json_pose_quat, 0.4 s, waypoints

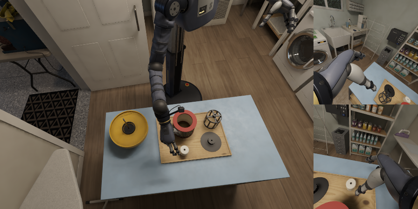R 542 -541 1026, 36 25 -90, 73 -68 10, 96, tips 15 -12 123, 24 105 124, 6 106 125, -10 40 67, -21 39 60. L 479 72 1380, 39 -65 -65, -88 -47 -5, 96, tips 15 12 123, 21 -106 124, 4 -106 125, -13 -107 122, -28 -104 102. Base. Camera 702 -729 1863, -43 25 -87, 60 80 -6
{"right": {"position": [0.542, -0.541, 1.026], "rotation": [0.042, -0.889, -0.398, -0.222], "gripper": 0.096, "thumb": [0.015, -0.012, 0.123], "index": [0.024, 0.105, 0.124], "middle": [0.006, 0.106, 0.125], "ring": [-0.010, 0.040, 0.067], "little": [-0.021, 0.039, 0.060]}, "left": {"position": [0.479, 0.072, 1.380], "rotation": [0.193, 0.773, -0.479, 0.369], "gripper": 0.096, "thumb": [0.015, 0.012, 0.123], "index": [0.021, -0.106, 0.124], "middle": [0.004, -0.106, 0.125], "ring": [-0.013, -0.107, 0.122], "little": [-0.028, -0.104, 0.102]}, "base": [0.000, 0.000, 0.000]}

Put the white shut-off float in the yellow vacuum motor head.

{"right": {"position": [0.527, -0.538, 0.992], "rotation": [0.091, -0.896, -0.379, -0.213], "index": [0.024, 0.104, 0.125], "middle": [0.006, 0.105, 0.125], "ring": [-0.010, 0.040, 0.066], "little": [-0.022, 0.039, 0.060]}, "base": [0.000, 0.000, -0.001]}
